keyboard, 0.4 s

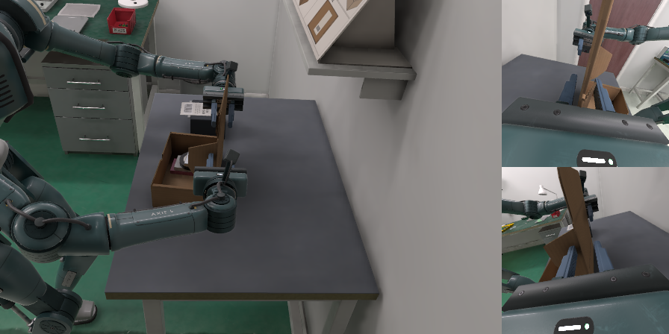R -22 605 769, -4 16 99, 100 1 4, 33. L -26 603 927, 2 16 -99, -100 0 -2, 31. Base. Camera 1605, 5 63 78, 100 -8 0

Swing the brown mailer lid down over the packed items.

R> a1 x6 L> x6
